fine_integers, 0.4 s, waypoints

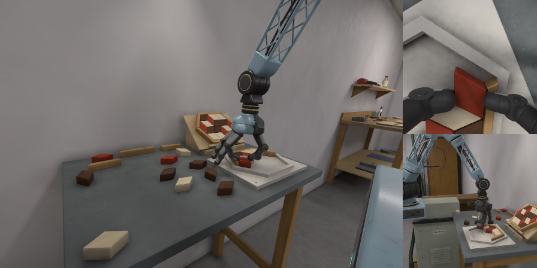R 522 -239 44, -1 2 -100, 62 78 1, 30, tips 0 -28 158, 30 106 170, 0 26 160, -30 106 170. Base. Camera 183 343 295, 68 -69 -24, -70 -71 7
52241,-23896,4364,-10314,-29498,-303,3043,0,-2816,15803,3034,10606,17030,0,2557,16033,-3034,10629,17024,0,0,0

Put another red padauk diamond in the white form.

52243,-23891,4372,-10313,-29498,-301,3447,0,-3039,15808,3034,10588,17064,0,2771,16032,-3034,10610,17056,-36,-1,0
